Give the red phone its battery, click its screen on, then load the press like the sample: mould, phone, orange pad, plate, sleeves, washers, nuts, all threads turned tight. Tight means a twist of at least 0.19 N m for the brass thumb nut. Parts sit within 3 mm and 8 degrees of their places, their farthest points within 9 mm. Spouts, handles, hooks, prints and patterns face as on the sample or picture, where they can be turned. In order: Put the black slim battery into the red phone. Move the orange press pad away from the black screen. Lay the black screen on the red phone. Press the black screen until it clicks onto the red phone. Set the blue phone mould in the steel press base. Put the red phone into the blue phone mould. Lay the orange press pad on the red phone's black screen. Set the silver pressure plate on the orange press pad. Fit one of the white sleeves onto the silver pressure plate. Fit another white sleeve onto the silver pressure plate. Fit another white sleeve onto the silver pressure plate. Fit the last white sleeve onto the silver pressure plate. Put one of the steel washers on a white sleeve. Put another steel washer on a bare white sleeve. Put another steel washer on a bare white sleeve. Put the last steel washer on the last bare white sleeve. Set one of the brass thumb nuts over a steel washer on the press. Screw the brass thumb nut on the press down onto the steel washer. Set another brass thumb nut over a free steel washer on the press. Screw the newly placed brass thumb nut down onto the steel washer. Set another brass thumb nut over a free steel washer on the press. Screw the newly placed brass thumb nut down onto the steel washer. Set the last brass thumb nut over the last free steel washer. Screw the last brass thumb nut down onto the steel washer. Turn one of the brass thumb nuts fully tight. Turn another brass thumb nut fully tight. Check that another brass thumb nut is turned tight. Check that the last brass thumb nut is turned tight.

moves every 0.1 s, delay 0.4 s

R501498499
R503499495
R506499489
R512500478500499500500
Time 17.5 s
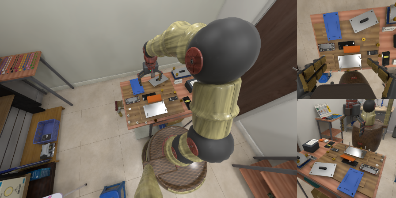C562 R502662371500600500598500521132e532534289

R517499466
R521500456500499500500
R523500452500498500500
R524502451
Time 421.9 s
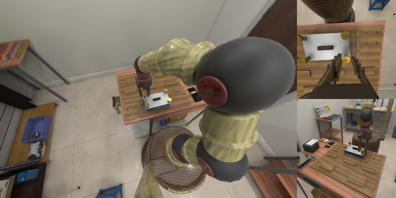C562 R492665347500600500404500473034e534533275

hold
hold
hold
hold
hold
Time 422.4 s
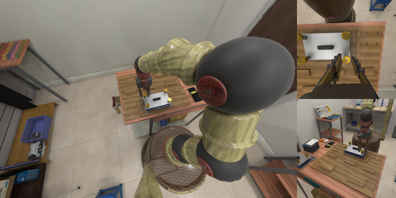C562 R492665348500600500404500472033e534533275

hold
R501498499500500500490
hold
hold
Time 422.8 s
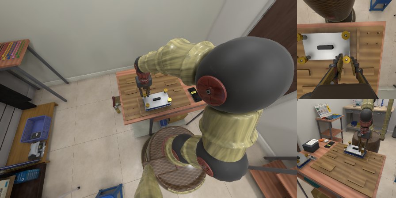C562 R492665348500600500404500472026e534533275

R501498499500504500500
R501498499500523500500
R501498499501544500500
R501498499501556500500
R502498499500558500500
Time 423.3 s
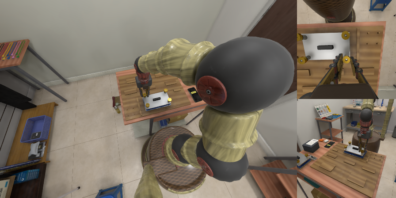C562 R492665347500600500404500472025e534533275

R502498499500558501500
R502498499500558500500
R502498499500558500500
R502498499500558500500
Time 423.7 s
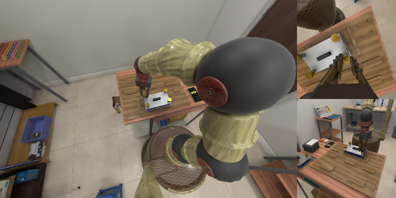C562 R492665348500600500403500524025e534533275

R501498499500559500500
R501498499500559500500
R501498498500558500500
R501498498500558500500
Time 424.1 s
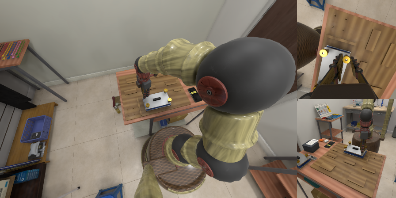C562 R492665348500600500453500588025e534533275

R501498498500558500500
R501498498500558500500
R501498498500558500500
R501498498500558500500
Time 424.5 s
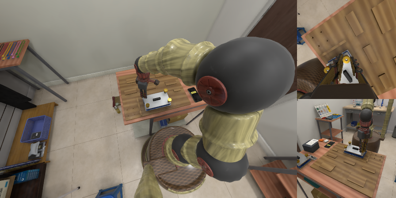C562 R492666348500600500534500594025e534533275

R501498499500558500500
R501498499500558500500
R501498499500559500500
R501498499500559500500
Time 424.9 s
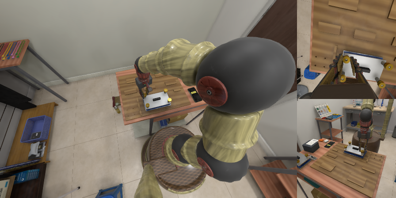C562 R492666347500600500592500538025e534533274

R501498499500558500500
R501497499500558500500
R501497499500558500500
R501497499500558500500
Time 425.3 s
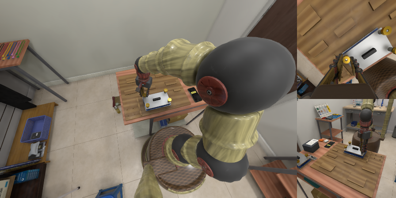C562 R492666348500600500590500457025e534533275

R501497499500558500500
R501497499500558500500
R501497499500558500500
R501497499500555500510
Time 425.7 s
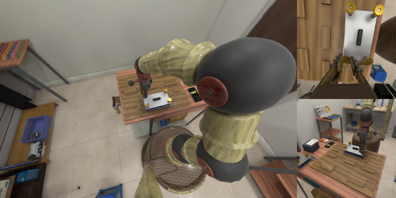C562 R492666347500600500538500408025e534533274

R501497499500535500509
R501498499500514500500
hold
hold
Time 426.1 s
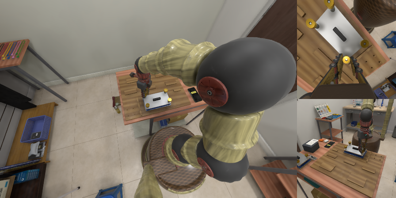C562 R492666347500600500448500414025e534533274

hold
hold
hold
R501498500500477500500
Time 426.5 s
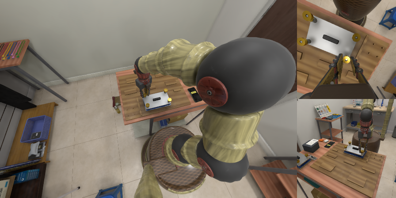C562 R492666347500600500424500435029e534533275

R501498499500453500500
R501498499500442500500
R502499499500442500500
R502499500500442500500
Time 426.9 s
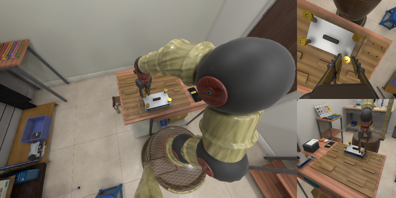C562 R492666347500600500424500435034e534533275

R501498499500442500500
R501498499500442500500
R501498499499442500500
R501499499499442500500
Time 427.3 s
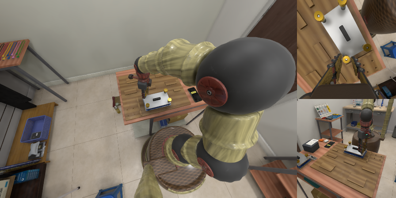C562 R492665348500600500488500401034e534533275

R501499500500442501500
R501498500500442501500
R502498499500442500500
R501498499500442500500
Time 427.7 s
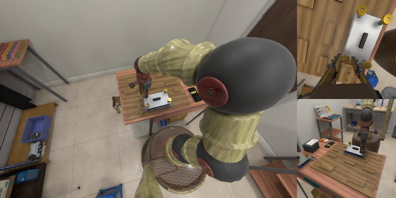C562 R492665347500600500565500424034e534533275

R501499499500442500500
R501498500500442500500
R501499499500442500500
R501498499500442501500
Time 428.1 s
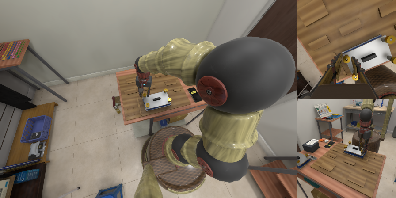C562 R492665348500600500600500497034e534533275

R501499499500442501500
R501498500501442500500
R501499500501441500500
R501498499500441500500
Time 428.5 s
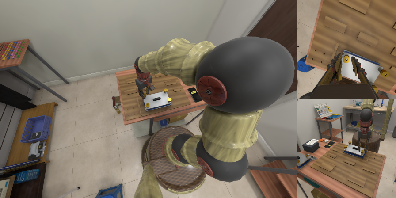C562 R492665348500600500569500572034e534533275

R502499499500442500500
R501498499500442500500
R501498499500442500500
R501498499500442500500
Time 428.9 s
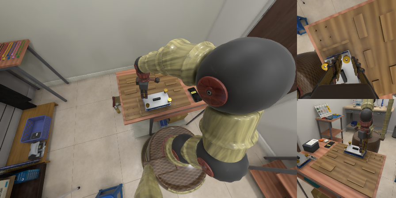C562 R492665348500600500492500600034e534533275

R501499499500442500500
R501499499500442501500
R501499500500446501500
R502498500500465500500
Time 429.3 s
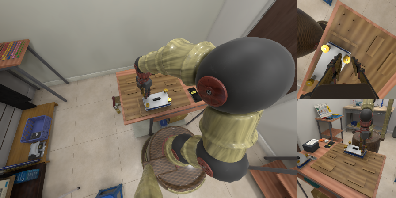C562 R492665347500600500421500561034e534533275

R501498499500486500500
hold
R501499499500500500484
hold
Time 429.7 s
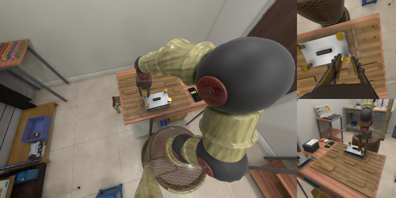C562 R492666348500600500401500484034e534533275

hold
hold
hold
hold
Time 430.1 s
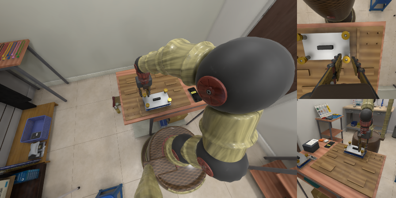C562 R492666348500600500404500472034e534533275

hold
hold
hold
R501498499500500500490
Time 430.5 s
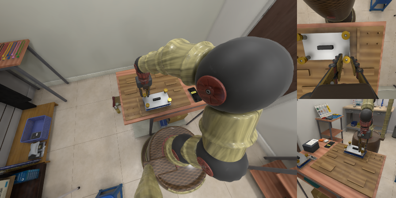C562 R492666348500600500404500472027e533533275

hold
hold
R501499499501504500500
R501499499501524500500
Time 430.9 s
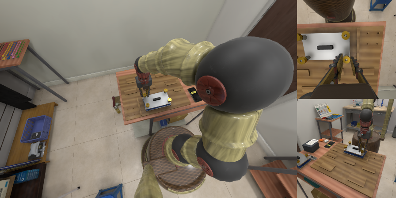C562 R492666348500600500404500472026e534533275

R501499499500545500500
R502499499500555500500
R502499499500557500500
R502498499500558500500
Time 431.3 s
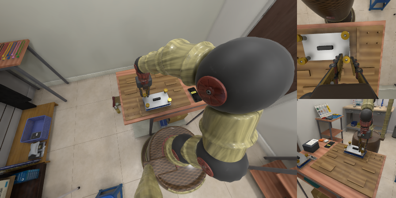C562 R492666347500600500403500477025e533533275

R502498499500559500500
R502498499500559500500
R502498499500558500500
R502498499500558500500
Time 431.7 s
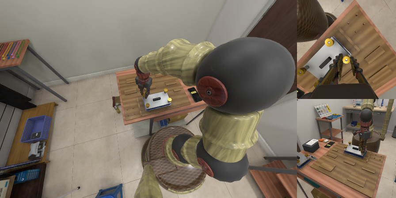C562 R492666348500600500415500553025e534533275

R502498499500558500500
R502498498500558500500
R501498498500558500500
R501498498500558500500
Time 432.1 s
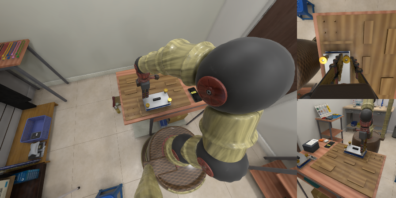C562 R492666348500600500482500598025e534533275

R501498498500558500500
R501498498500558500500
R501498498500559500500
R501498498500559500500
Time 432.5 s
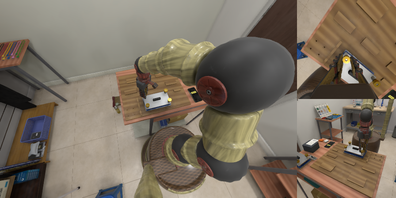C562 R492666347500600500561500579025e534533275

R501498498500558500500
R501498499500558500500
R501498499500558500500
R501498499500558500500
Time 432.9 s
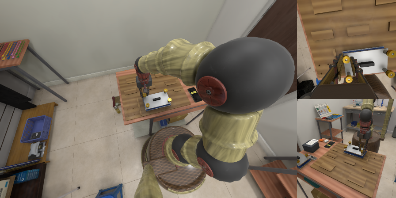C562 R492666347500600500600500508025e534533275

R500498499500558500500
R500498499500558500500
R501498499500558500500
R501498499500558500500
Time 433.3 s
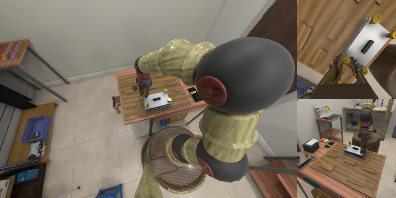C562 R492666348500600500573500431025e534533275

R501498499500559500500
R501498499500559500500
R501498499500554500510
R501498499500535500508
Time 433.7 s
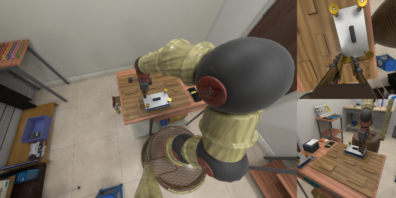C562 R492666347500600500498500400025e534533275

hold
hold
hold
hold
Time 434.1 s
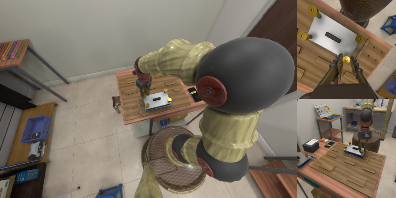C562 R492666347500600500428500431025e534533275

hold
hold
hold
hold
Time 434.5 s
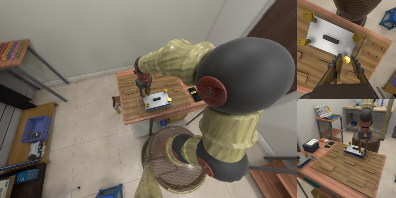C562 R492666347500600500425500434033e534533275

R501498500500477500500
R501498500500454500500
R501498499500443500500
R501499499500442501500
R501499499500442501500
R502499499500442500500
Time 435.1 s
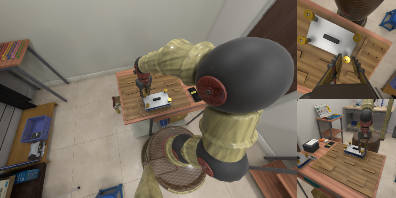C562 R492666348500600500432500426033e533533275

R502498499500442500500
R501498499500442500500
R501498500500442500500
R501499500500442500500
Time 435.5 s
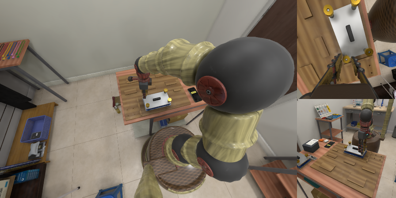C562 R492666348500600500508500400033e534533275

R501499499500442500500
R501498499500442500500
R501498499500441500500
R501498500500441500500
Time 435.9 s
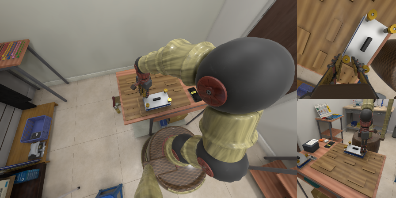C562 R492666348500600500579500439033e534533275

R501499499500442500500
R501499499500442500500
R501499499500442500500
R501498500500442500500
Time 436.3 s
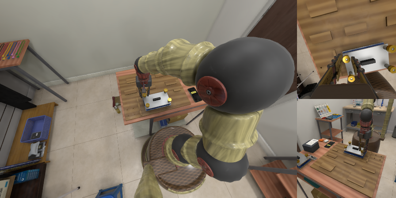C562 R492666348500600500598500518033e534533275

R501498500500442500500
R502498499500442500500
R502498499500442500500
R501498499500442500500
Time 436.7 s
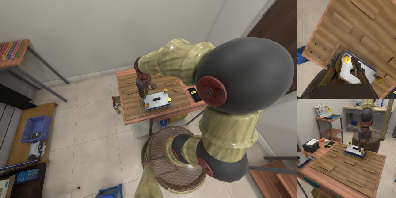C562 R492666347500600500552500585033e533533275

R501499499500442500500
R501499499500442500500
R501499499500442500500
R501498500500442501500
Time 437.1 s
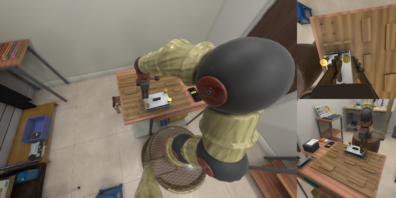C562 R492666348500600500472500596033e534533275

R501498499500442501500
R501498499500446500500
R501499499500465500500
R501499500500486500500
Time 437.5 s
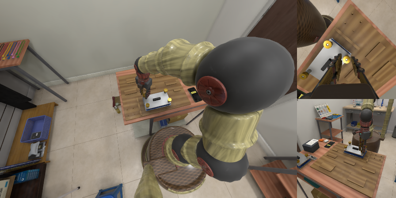C562 R492666347500600500410500544033e534533275

hold
R501498499500500500484
hold
hold
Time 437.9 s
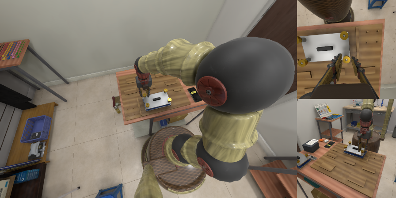C562 R492666348500600500403500475033e533533275

hold
hold
hold
hold
hold
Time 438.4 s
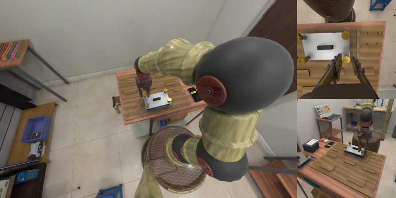C562 R492666348500600500404500472031e533533275

hold
hold
hold
R502499499500500500490
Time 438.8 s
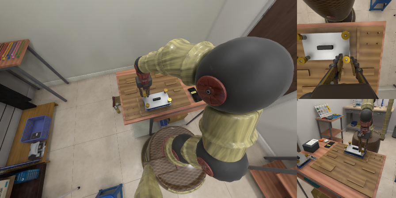C562 R492666348500600500404500472025e534533275

R502499499500504500500
R502499499500523500500
R502499499500543500500
R502499499500554500500
R502499499500557500500
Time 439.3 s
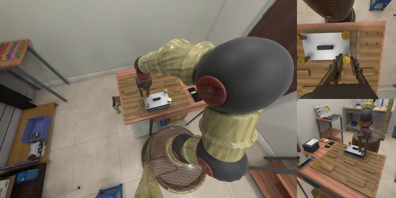C562 R492666348500600500404500473025e534533275

R502499499500558500500
R502499499500558500500
R502499499500558500500
R502499499500557500500
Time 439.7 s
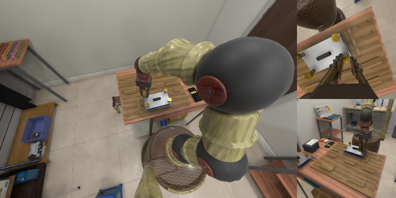C562 R492666348500600500402500522025e534533275

R502499499500557500500
R502499498500558500500
R502499498500558500500
R501499498500554500500
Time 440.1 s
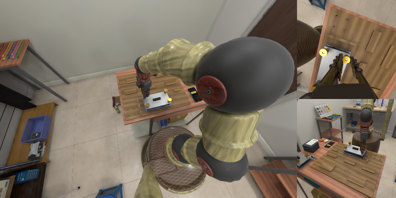C562 R492666348500600500449500586025e534533275

R501499498500536500500
hold
hold
R501499498499502500500
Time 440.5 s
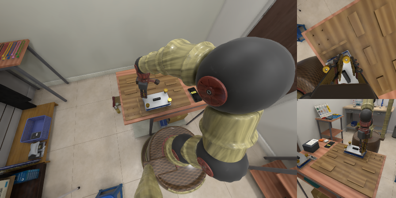C562 R492666348500600500527500596025e534533275

hold
hold
R501499498500523500500
R501499498500545500500
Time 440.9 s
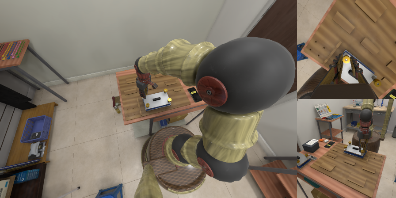C562 R492666348500600501554500584025e534533275

R501499498500556500500
R500499499499553501500
R500499500500534501500
R501498500500515501500
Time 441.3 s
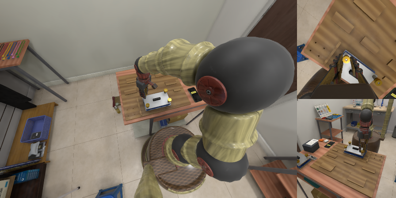C562 R492666348500600500563500578025e533533275

hold
hold
R501498501500502500513
hold
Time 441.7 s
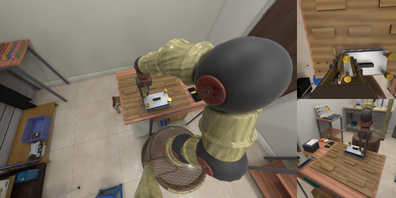C562 R492666347501600500597500525025e533533275

hold
hold
hold
R501499499
